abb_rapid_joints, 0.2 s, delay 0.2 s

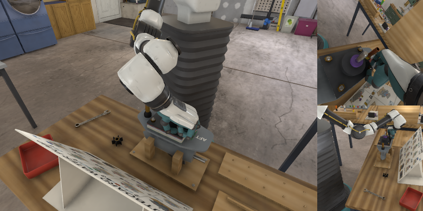R joints 35 33 67 64 -95 -72, 511 -400 191, 0 0 -100, 42 91 0, 5, tips 18 33 107, 18 62 107, 7 43 71, -10 40 63, -21 40 57. Torso joints 450. Base. Camera 797 -609 562, -71 35 -61, 44 90 1
MoveAbsJ [35.0,33.5,66.6,63.7,-94.9,-71.8], vmax, fine, tool0;
g_MoveTo 4.6;
Set_thumb [18.4,33.2,106.6];
Set_index [18.1,62.3,107.1];
Set_middle [6.5,43.2,71.1];
Set_ring [-9.9,40.2,63.3];
Set_little [-21.3,40.0,57.2];
Set_torso [449.6];
Set_base [0.0,0.0,0.0];

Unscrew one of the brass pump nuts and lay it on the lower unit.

MoveAbsJ [22.1,36.6,84.0,59.4,-79.0,-40.5], vmax, fine, tool0;
g_MoveTo 0.0;
Set_thumb [18.0,33.9,105.8];
Set_index [18.0,62.9,107.5];
Set_middle [6.5,43.2,74.1];
Set_ring [-9.9,40.2,66.3];
Set_little [-21.3,39.0,59.2];
